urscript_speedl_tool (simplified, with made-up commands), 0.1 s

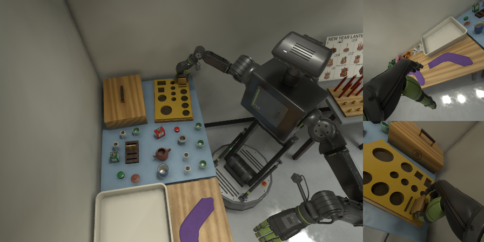R 3 1145 1081, 0 100 -1, -100 0 -8, 32, tips 15 15 124, 15 78 125, 6 45 63, -10 43 56, -22 41 51. L 318 892 141, 1 100 0, 94 -1 35, 96, tips 15 12 123, 21 -106 124, 4 -106 125, -13 -107 122, -28 -104 102. Base. Camera 1236, 0 84 54, 100 0 0

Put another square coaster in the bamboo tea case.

right: speedl(in_tool([0.000, 0.000, 0.000, 0.00, 0.00, 0.00]), a=5)
right: rq_move(211)
right: set_thumb([0.000, 0.010, 0.000])
right: set_index([0.000, 0.000, 0.000])
right: set_middle([0.000, 0.000, 0.000])
right: set_ring([0.000, 0.000, 0.000])
right: set_little([0.000, 0.000, 0.000])
left: speedl(in_tool([0.000, 0.000, 0.000, 0.00, 0.00, 0.00]), a=5)
left: rq_move(0)
left: set_thumb([0.000, 0.000, 0.000])
left: set_index([0.000, 0.000, 0.000])
left: set_middle([0.000, 0.000, 0.000])
left: set_ring([0.000, 0.000, 0.000])
left: set_little([0.000, 0.000, 0.000])
set_base([0.000, 0.000, 0.00])
